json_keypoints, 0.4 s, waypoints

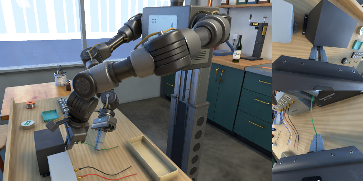R 530 154 26, 51 55 -66, 31 -83 -46, 1. L 639 153 75, 19 -39 -90, -4 -92 39, 7. Base. Camera 758 802 512, -49 -80 -34, -86 52 2
{"right": {"points": [469.1, 87.7, 105.2, 526.7, 162.5, 30.4, 533.2, 144.9, 20.7]}, "left": {"points": [616.6, 199.0, 182.9, 638.8, 140.0, 79.8, 639.9, 165.3, 69.2]}, "base": [0.0, 0.0, 0.000]}

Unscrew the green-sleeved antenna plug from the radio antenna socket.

{"right": {"points": [468.4, 86.2, 104.5, 526.9, 160.8, 30.3, 533.2, 144.1, 21.2]}, "left": {"points": [615.7, 244.0, 147.9, 636.6, 146.9, 79.8, 637.1, 160.1, 64.2]}, "base": [0.1, 0.0, 0.000]}
